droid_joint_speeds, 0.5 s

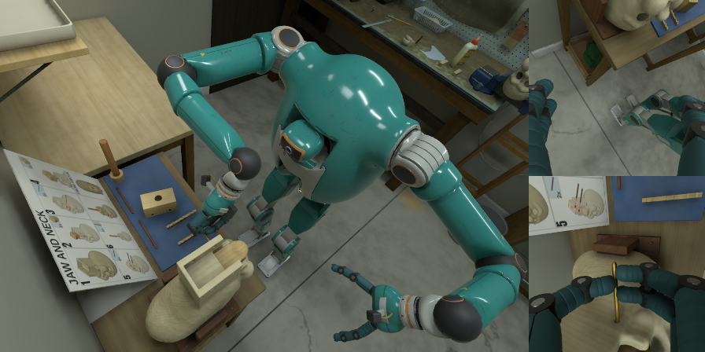R joints 92 32 -76 107 -122 87 95, 475 22 940, 46 3 -89, -89 0 -46, 0, tips 0 -10 129, 12 6 130, -12 7 129. L joints -12 68 32 123 -76 81 -99, 317 361 966, 26 -53 -80, -54 -77 33, 126, tips 0 75 145, 12 -74 147, -12 -74 147. Torso joints 474. Base. Camera 639 260 1620, -49 -34 -80, -75 63 20

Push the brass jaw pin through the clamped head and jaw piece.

[0.04, -0.07, -0.01, -0.05, 0.01, 0.06, 0.02, 1.00, 0.000, 0.004, -0.003, 0.000, -0.003, -0.002, 0.000, -0.006, -0.003, 0.00, 0.00, 0.00, 0.00, 0.00, 0.00, 0.00, 0.00, 0.000, 0.000, 0.000, 0.000, 0.000, 0.000, 0.000, 0.000, 0.000, 0.000, 0.000, 0.000, 0.000]
